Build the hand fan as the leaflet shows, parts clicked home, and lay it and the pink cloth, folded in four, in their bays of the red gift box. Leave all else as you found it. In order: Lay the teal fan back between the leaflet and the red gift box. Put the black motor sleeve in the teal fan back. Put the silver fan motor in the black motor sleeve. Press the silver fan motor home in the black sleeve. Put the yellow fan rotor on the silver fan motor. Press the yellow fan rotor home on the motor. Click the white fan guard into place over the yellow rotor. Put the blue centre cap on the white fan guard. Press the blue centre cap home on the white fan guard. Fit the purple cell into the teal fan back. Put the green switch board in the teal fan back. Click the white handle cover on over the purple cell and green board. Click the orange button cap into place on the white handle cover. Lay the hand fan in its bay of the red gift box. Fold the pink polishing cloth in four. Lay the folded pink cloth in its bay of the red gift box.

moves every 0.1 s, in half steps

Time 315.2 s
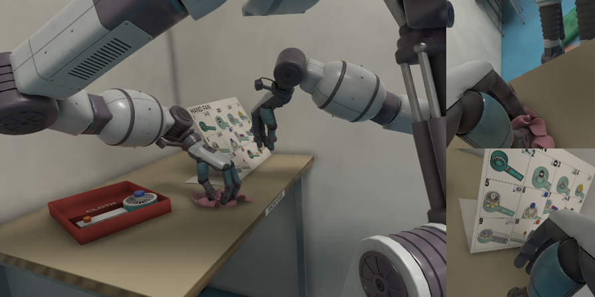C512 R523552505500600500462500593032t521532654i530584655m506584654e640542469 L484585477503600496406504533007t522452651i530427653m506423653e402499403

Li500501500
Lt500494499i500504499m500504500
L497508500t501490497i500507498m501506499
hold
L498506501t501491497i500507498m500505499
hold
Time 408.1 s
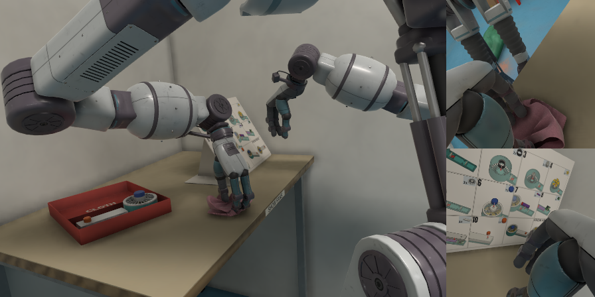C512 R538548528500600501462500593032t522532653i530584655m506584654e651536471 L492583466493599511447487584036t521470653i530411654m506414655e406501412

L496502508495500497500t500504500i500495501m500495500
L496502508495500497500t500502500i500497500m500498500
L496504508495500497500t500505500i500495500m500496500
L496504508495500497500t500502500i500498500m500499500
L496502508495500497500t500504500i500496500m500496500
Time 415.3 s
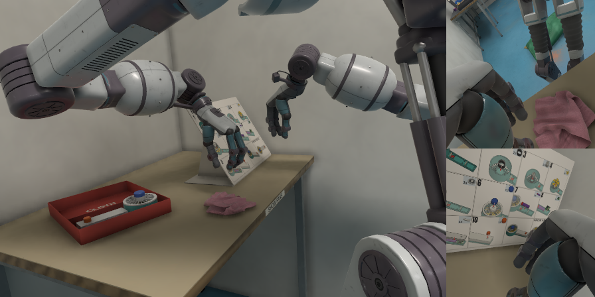C512 R538548528500600500462500593032t522532653i530584655m506584654e651536471 L489561485500600500416500554029t522466653i530418654m506416655e404494416

L465526469499524498500t500500501i500501500m500502500
L458532462499528498500t500499500e491492482
L456536461500530500500t500492498i500505499m500504499
L460536465500530500500t500501500i500499500m500500501
L467540470498524501500i500499501m500500501
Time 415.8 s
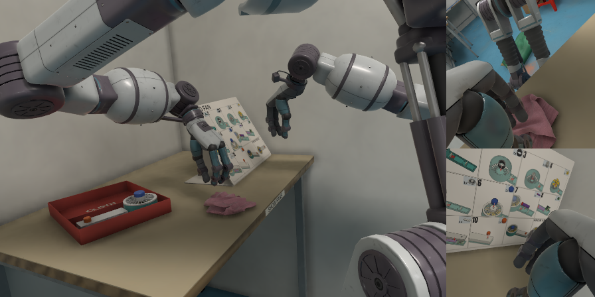C512 R538548528500600500462500593032t522532653i530584655m506584654e651536471 L479570476501600499432501573022t522462652i530420654m506418655e402493411

L477542480498516501500i500497501m500499500
L487544490498508501500
L496542495497504500500
L498538501
L501532502499500498500
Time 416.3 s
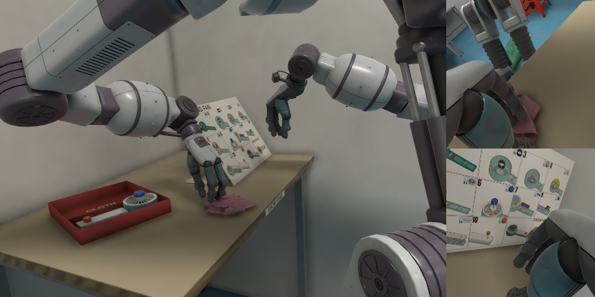C512 R538548528500600501462500593032t522532653i530584655m506584654e651536471 L476580474501600498436503577027t521466653i530418655m506418654e404497410

L500528500499500498500
L500520500499500498500
L500512500
hold
hold
hold
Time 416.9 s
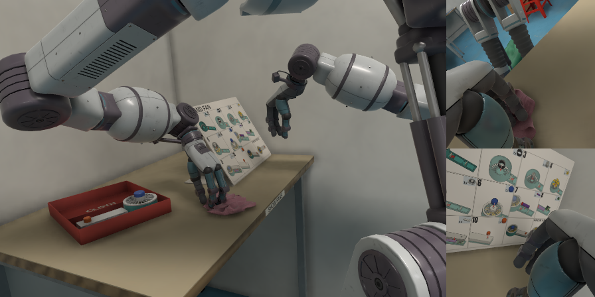C512 R538548528500600501462500593032t522532653i530584655m506584654e651536471 L476584474502600497436504577027t521466653i530418654m506418654e405499411

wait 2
L498502501
L500502500t500498500i500503500m500502500
L503502498t500495499i500503499m500501500
L505502496t501489497i500507498m500503499
L505502496t501484496i500509497m500505498
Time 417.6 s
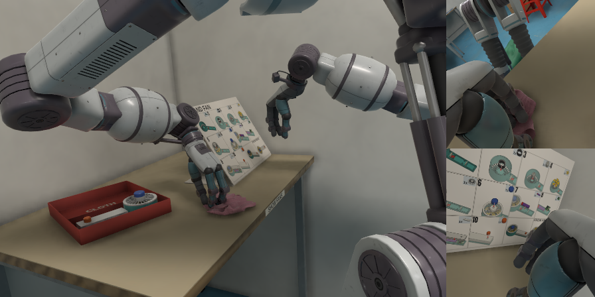C512 R538548528500600500462500593032t522532653i530584655m506584654e651536471 L477584473502600497436504577015t522458651i530424653m506421653e405499411

L503502495t501488497m500504499
L503500495i500504499
L503502495t500497499i500502500m500502500
L505502496t500498500i500502500m500502500
L503504495t500498500i500502500m500502500
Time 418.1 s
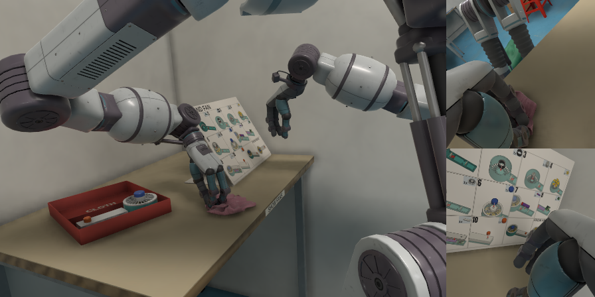C512 R538548528500600501462500593032t522532653i530584655m506584654e651536471 L478584472502600497436504577000t523448649i530430652m506426652e405499410

L503502495t500497500i500503500m500502500
hold
L502502499t500496499i500503499m500501500
Lt500495498i500504499m500502500
hold
Lt501495499
hold
Li500503499m500501500
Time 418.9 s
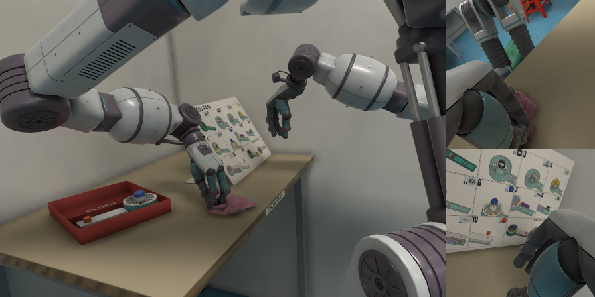C512 R538548528500600500462500593032t522532653i530584655m506584654e651536471 L478584472502600497436504577000t522446650i530432652m506430652e405499410

L500500500t501496499i500504499m500502500
hold
L500498500t501495499i500505499
L500494497500498500500
L500488497i499506498m500501500
L502482493501494502500t502494498m500502500
L504478492502490503500i499507498
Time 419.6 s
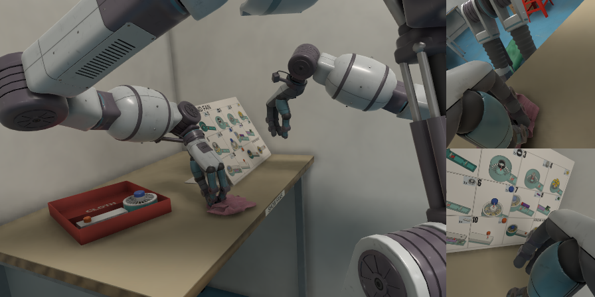C512 R538548528500600500462500593032t522532653i530584655m506584654e651536471 L478582471502600497434503575000t521446650i529432653m506432652e404498409

L503476490502490503500t502493498i500507498
L503476490504490502500m500501500
L502482493503492500500t500506503i500499501m500498502
Lt500503503i500502501m500501502
hold
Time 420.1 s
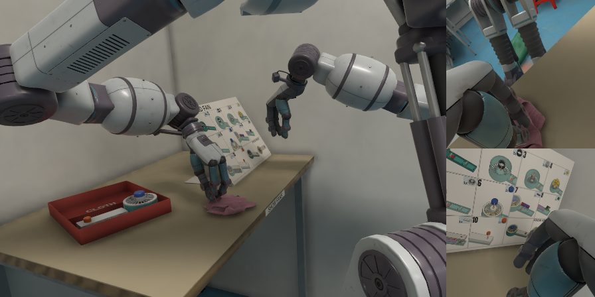C512 R538548528500600501462500593032t522532653i530584655m506584654e651536471 L479577469500600500429500570000t521449653i530432654m506432654e401495405

Lm500501501
L500496500t501506500i500495500m500495500
L503488500500498500500t501509500i500492500m500492500
L516482498501494502500
L532482495502488503500
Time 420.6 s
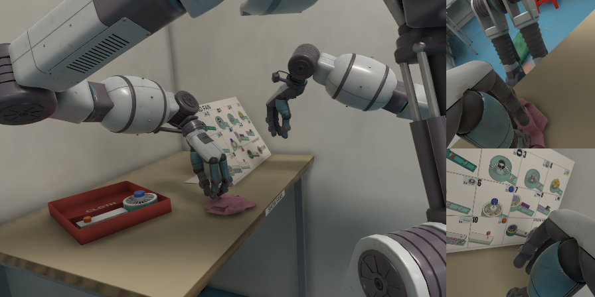C512 R538548528500600501462500593032t522532653i530584655m506584654e651536471 L480575469500600500428500569010t522457654i530426655m506427654e401495405

L549486492504480505500
L562492492505472506500
L569496491505470506500
L572498492505470506500
L565502492504472505500
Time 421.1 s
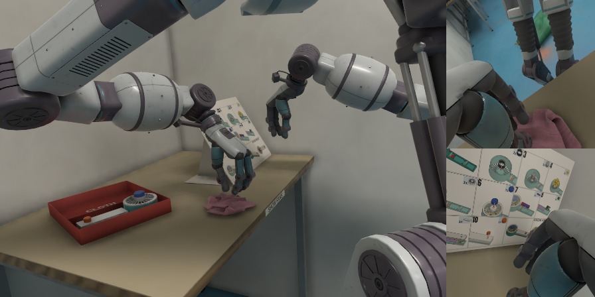C512 R538548528500600500462500593032t522532653i530584655m506584654e651536471 L495573468494600503414493551012t522458654i530425655m506426654e403498405

L553508494504476505500
L536516497502486503500
L519524498503494500500
L506532501e503506500
L500534503
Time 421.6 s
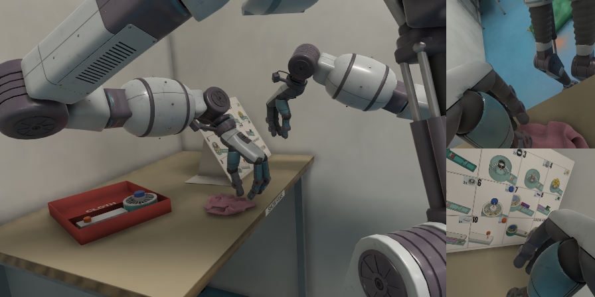C512 R538548528500600500462500593032t522532653i530584655m506584654e651536471 L503578467490599504409490540012t522458654i530425655m506426654e405502406

L497526505
L493520508
L490510513
L486504518
L484500522
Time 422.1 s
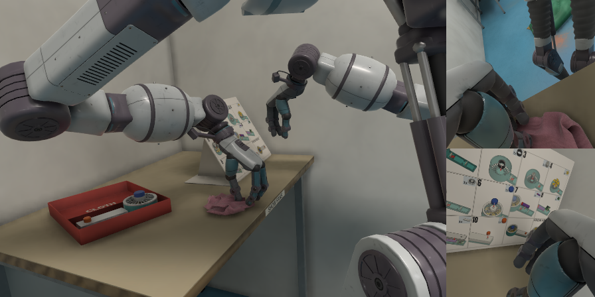C512 R538548528500600501462500593032t522532653i530584655m506584654e651536471 L501582469491599504409490541012t522458654i530425655m506426654e406503407

L484500522
L486502518501500504500
L490502516504498512500
L493504511508498517500
L499504506509500518500
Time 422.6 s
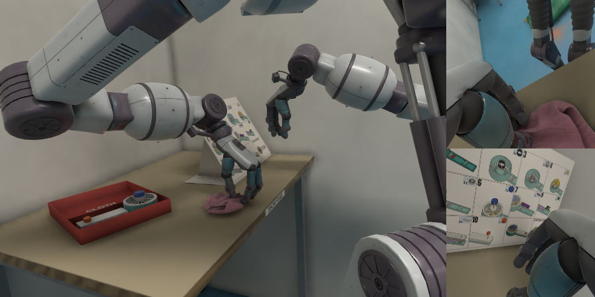C512 R538548528500600501462500593032t522532653i530584655m506584654e651536471 L498583474484599507410483540012t522458654i530425655m506426654e406503409

L501504502507500515500
hold
hold
Li500501500m500501500
L497504500500502500500t500503500i500497500m500497500
L496504501t500501500i500499500m500499500
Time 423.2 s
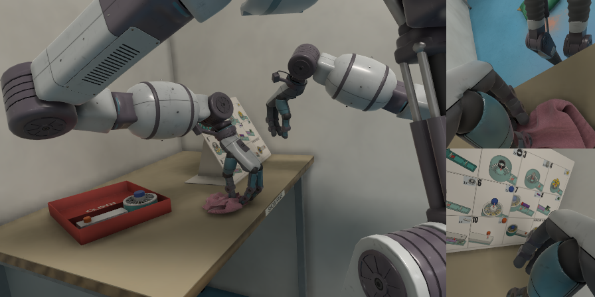C512 R538548528500600501462500593032t522532653i530584655m506584654e651536471 L498583474478597510411476539013t522459654i530425655m506425654e407503411

L493504501499502498500t500504500i500495500m500496500
L491504502496500495500t500501500i500497500m500499500
L490504503498500494500t500504500i500494500m500496500
L491504505498500494500t500501500i500496500m500499500
L491504505498500494500t500504500i500493500m500496500
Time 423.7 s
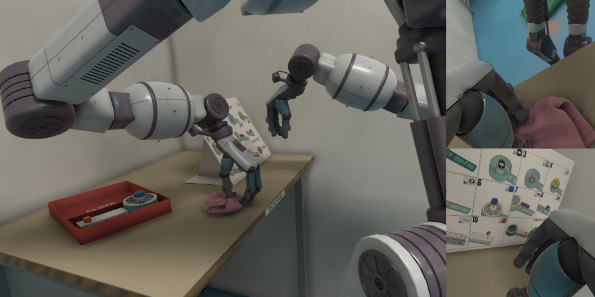C512 R538548528500600501462500593032t522532653i530584655m506584654e651536471 L496583475482598508411480540021t521463653i530420654m506421654e406503410

L492504503497500492500t500502500i500496501m500498500
L491504505498500494500t500505500i500493501m500495500
L492504503498500494500t500502500i500495501m500498500
L491504502496500495500t500505500i500492501m500496500
L492504503496500495500t500502500i500495501m500499500
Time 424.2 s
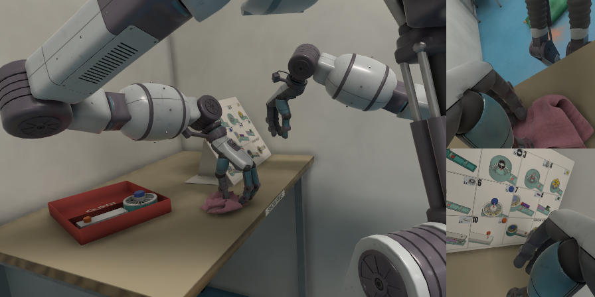C512 R538548528500600501462500593032t522532653i530584655m506584654e651536471 L495583476487599506410486541029t521466653i530416654m506417654e406502408

L491504505499500496500t500505500i501492500m500496500
L492506503499500496500t500502500i501495500m500499500
L492506503498500494500t500505500i501492500m500496500
L492506503497500492500t500502500i500495501m500498500
L491506505497500492500t500505500i500492501m500495500
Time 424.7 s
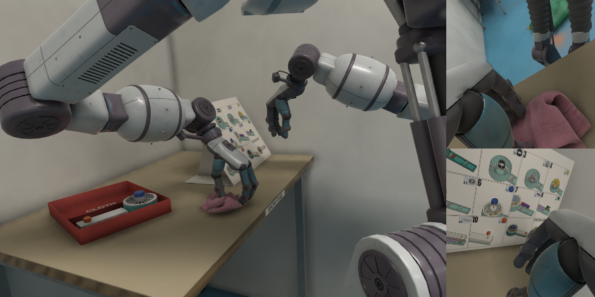C512 R538548528500600501462500593032t522532653i530584655m506584654e651536471 L493583476493600503409492541040t521472653i530409654m506412654e405502408

L491506502497500492500t500502500i500494501m500498500
L494506502497500492500t500505500i500492500m500495500
L496508501497500492500t501509500i500489500m500493500
L498508501498500494500t501510500i500490500
L498506501499500496500t501510500i500493500
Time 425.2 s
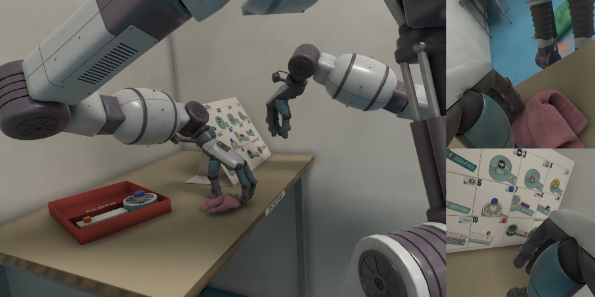C512 R538548528500600501462500593032t522532653i530584655m506584654e651536471 L492584477499600500409499541053t521476653i530400654m506405654e405503407

L498502501t501509500i500502500
L497496500t501508500i500506500
L498484501t501501500i500501500
L498472501t500490500i500502500m500502500
L500458500t500482499i500505500m500504499
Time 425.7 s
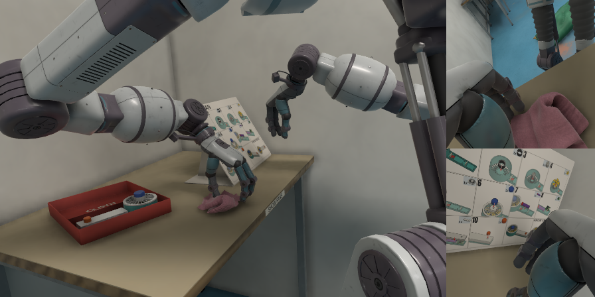C512 R538548528500600501462500593032t522532653i530584655m506584654e651536471 L492581477500600500409500541060t522482653i530400654m506403654e405501406

L501450502t501481498i500508500m500505499e491476505
L497446510500504500500t501485498i500509499m500506499
L495446519500508500500t499506501i500501500m500501501
L491448525498512501500i500501500m500501501
L492450529498512501500i500501501
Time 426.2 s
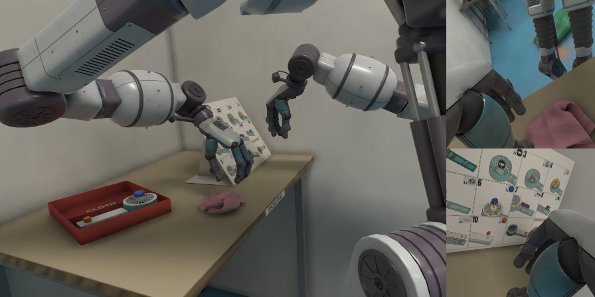C512 R538548528500600500462500593032t522532653i530584655m506584654e651536470 L491568480500600500411500546042t522471653i530407654m506409654e403497409

L493460523498510501500
L497474515500508500500
L496488508
hold
hold
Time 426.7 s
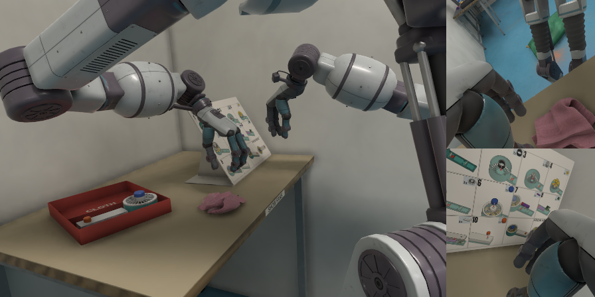C512 R538548528500600501462500593032t522532653i530584655m506584654e651536471 L490562484500600500414500551044t521474653i530409655m506409654e404495413

hold
L497508500499498498500t500503500i500497499m500497500
L492516499498498497500t500507500i500493499m500493500
L480528498495498494500t500508500i500492500m500492500
L474536500495496491500
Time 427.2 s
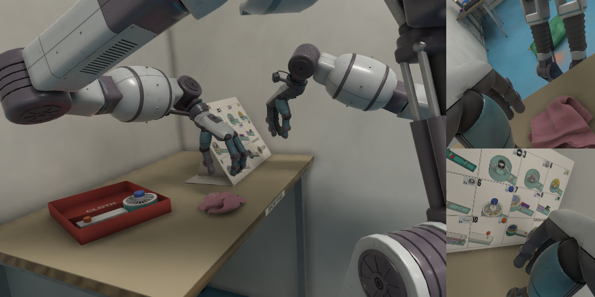C512 R538548528500600501462500593032t522532653i530584655m506584654e651536470 L488566484503600498413504549059t521481653i530402654m506402654e404496412

L473544498494496489500
L479544499495496491500
L486542501497498492500e502510496
L493542501498498494500
L496540501498500494500
